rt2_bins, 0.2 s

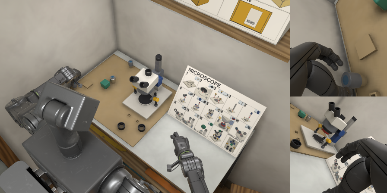R 442 -128 156, 27 32 -91, 58 70 42, 64, tips 12 1 105, 20 77 105, 6 78 106, -8 34 56, -18 33 50. L 449 582 70, -12 32 -94, -94 -35 0, 41, tips 12 -13 105, 20 -66 105, 5 -66 105, -8 -33 56, -18 -33 51. Base. Camera -112 -426 1278, 47 40 -78, 64 -76 0

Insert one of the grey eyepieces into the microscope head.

0 128 128 128 128 128 128 53 128 128 128 128 128 128 128 128 128 128 128 128 128 128 128 126 132 117 128 128 128 125 128 128 128 128 128 128 128 128 128 128 128 128 128 128 128 128 128 128
